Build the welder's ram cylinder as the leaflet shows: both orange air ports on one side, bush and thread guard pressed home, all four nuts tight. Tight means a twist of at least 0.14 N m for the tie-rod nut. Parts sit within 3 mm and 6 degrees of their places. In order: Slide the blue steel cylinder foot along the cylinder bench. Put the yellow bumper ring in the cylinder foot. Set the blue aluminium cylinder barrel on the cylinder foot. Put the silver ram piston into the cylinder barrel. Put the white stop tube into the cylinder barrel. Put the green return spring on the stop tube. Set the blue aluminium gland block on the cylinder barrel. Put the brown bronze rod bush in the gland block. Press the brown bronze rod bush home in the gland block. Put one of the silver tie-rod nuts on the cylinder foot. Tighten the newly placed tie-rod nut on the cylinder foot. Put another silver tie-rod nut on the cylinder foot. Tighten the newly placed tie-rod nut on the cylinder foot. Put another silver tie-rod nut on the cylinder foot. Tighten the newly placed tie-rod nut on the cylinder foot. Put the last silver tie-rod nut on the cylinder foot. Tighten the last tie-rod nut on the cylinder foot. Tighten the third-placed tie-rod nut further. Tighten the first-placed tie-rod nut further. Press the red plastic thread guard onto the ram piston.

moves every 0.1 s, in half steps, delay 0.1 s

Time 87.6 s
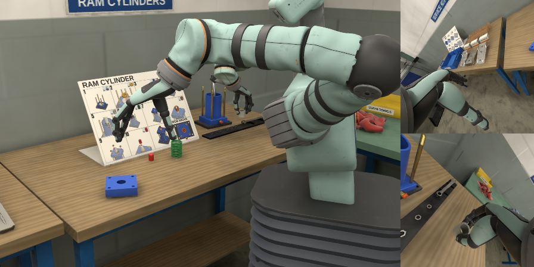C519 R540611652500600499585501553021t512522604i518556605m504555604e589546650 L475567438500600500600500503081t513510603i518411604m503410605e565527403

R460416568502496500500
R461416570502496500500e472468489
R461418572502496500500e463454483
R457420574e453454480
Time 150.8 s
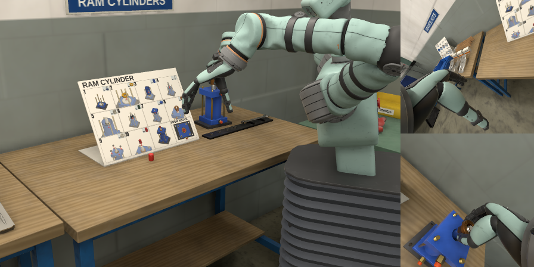C519 R514593694500600500442500581019t513524603i517554604m503556605e601533687 L506567485500600500600500501081t513510603i518411604m503410605e595527449

R500456500
R500468502t500510498i500492498
R502482500t500509498i500493498
Rm501497499
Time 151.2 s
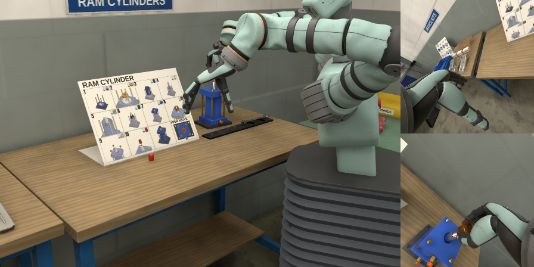C519 R514585694500600500442500581019t513523604i517554605m503556605e602531686 L506567485500600500600500500081t513510603i518411604m503410605e595527448

Rt500508498i500494499
R502496500i500495499
Rt500507498m500497499
hold
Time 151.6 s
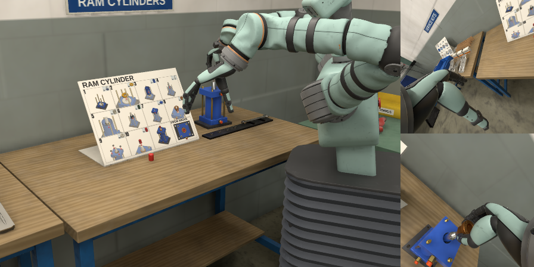C519 R514585694500600500442500581020t512523604i518554605m504556605e602531686 L506567485500600500600500500081t513510603i518411604m503410605e595527449

Rt500506499i500496499
hold
Rt501507498i500495498
Rt501510498i499493498m500495499
hold
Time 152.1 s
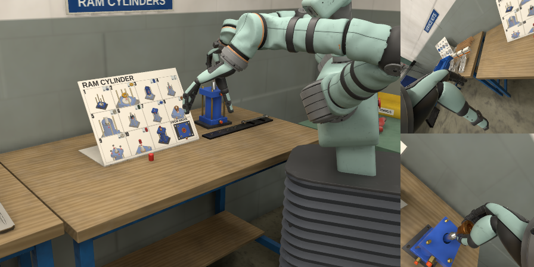C519 R514585694500600500442500581019t512523604i518554605m503556605e602531686 L506567485500600500600500500081t513510603i518411604m503410605e595527449

Rt501511497i499493498
Rt501510497
Rt500508498i500494499
Rt500507499i500495499m500496499
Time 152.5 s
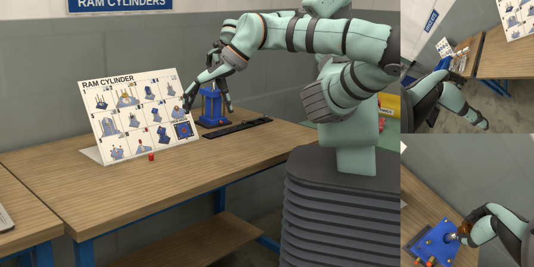C519 R514585694500600500442500581019t513523604i517554605m503556605e602531686 L506567485500600500600500500081t513510603i518411604m503410605e595527449

hold
Rt500506499i500496499m500497499
Rt500505499i500497499
R502498500t500502499i500498499m500498499
R504506499504500501500t500502500i500499500
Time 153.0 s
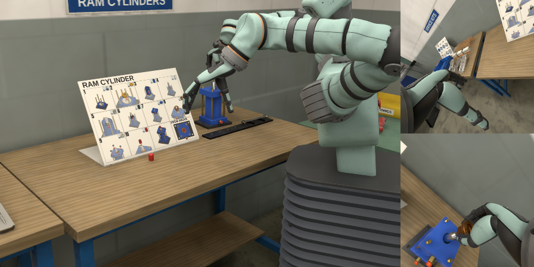C519 R514585694500600500442500581020t512522604i518554605m503556606e602531686 L506567485500600500600500500081t513510603i518411604m503410605e595527449

R504514497508500501500t500501500
R504518497508500501500t500505499i500498499
R504520497t500506499i500497499
R504520497t500504499
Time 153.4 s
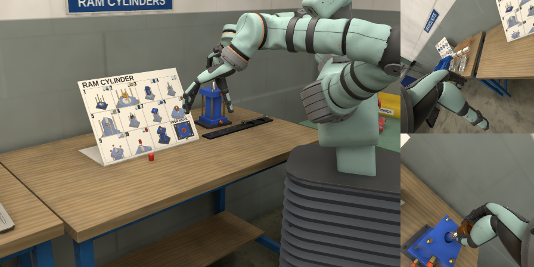C519 R514589694499600505442496581021t512522604i518554605m503556605e601532686 L506567485500600500600500500081t513510603i518411604m503410605e595527449

R502518500t500505499
R502518500t500506499
R502516500
R502514500
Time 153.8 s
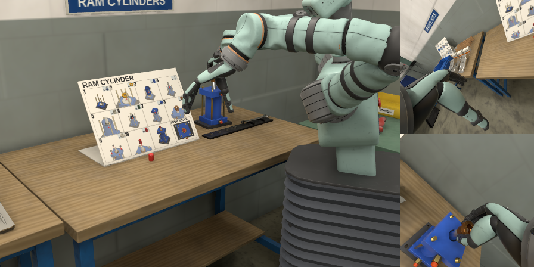C519 R514594694499600505442496581020t512522604i518554605m503556605e600533687 L506567485500600500600500500081t513510603i518411604m503410605e595527449

R502514500t500505499
R504518499
R504520497t500504499
R502516500t500503499
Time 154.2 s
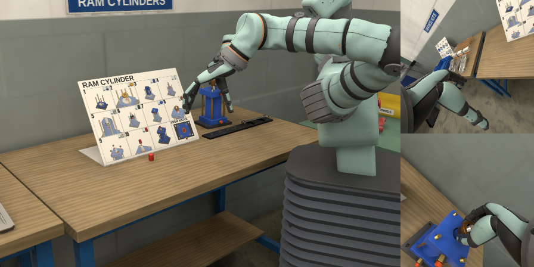C519 R514599694499600505442496581020t512522604i518554605m503556605e600535687 L506567485500600500600500500081t513510603i518411604m503410605e595527449

R502512500
Rt500504499
Rt501507499i499496499m501497499
Rt501508498
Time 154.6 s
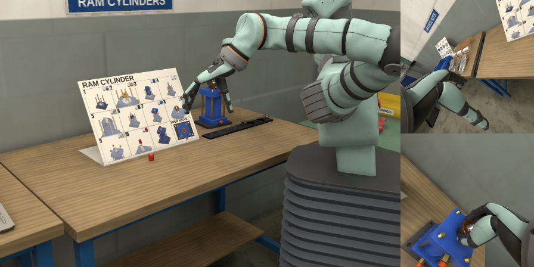C519 R514601694499600505442496581020t512522604i518554605m503556605e599536687 L506567485500600500600500500081t513510603i518411604m503410605e595527449

Ri499495499m501496499
R502498500
Rt500506499
R502500500i500496499m500497499
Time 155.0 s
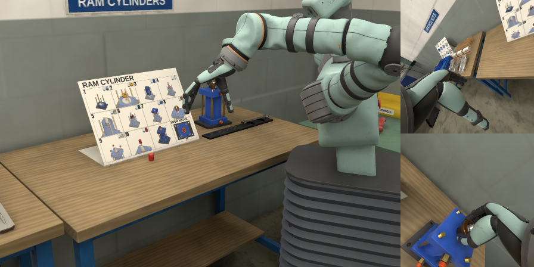C519 R514601694499600505442496581020t513523604i517554605m504556605e599536687 L506567485500600500600500501081t513510603i518411604m503410605e595527449

Rt500505499
R502500500i500497499
Rt500504499m500498499
Ri500498499
hold
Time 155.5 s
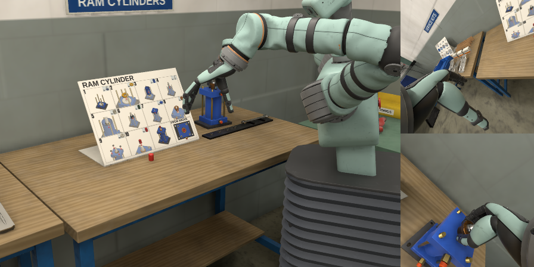C519 R514601694499600505442496581020t512522604i518554605m504556605e599536687 L506567485500600500600500500081t513510603i518411604m503410605e595527449

Rt500507499i500496499m500497499
R504500499t501509498i499494499m500496499
Rt501510498i499493499
hold
Rt500508498i500494498
Rt500506499i500496499
R502502500t500504499i500497499m500497499
Rt500503499
Ri500498499m500498499
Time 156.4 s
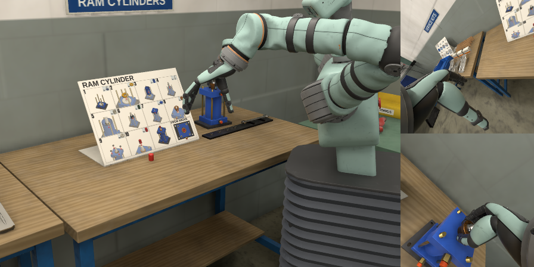C519 R514601694499600505442496581020t512523604i518554605m503556605e599536687 L506567485500600500600500500081t513510603i518411604m503410605e594527449

Rt500503500i500497499
Rt500506499i500495499m500496499
Rt501510498i499493498m501495499
R502498502t501511498i499492498
R502496502t501510498i499493498
Rt501508498i500494498
R504496501t500506499i500496499m500497499
R504498501t500504499i500497499
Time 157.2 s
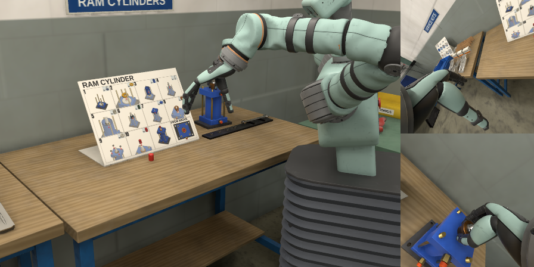C519 R514601694499600505442496581019t513523604i518554605m504556605e599536687 L506567485500600500600500500081t513510603i518411604m503410605e595527449

Rt500503499i500498499m500498499
R502500502t500502499
Ri500498500
Rt500507499i500497500m500497499
R504500499t500511498i499494499m500496499
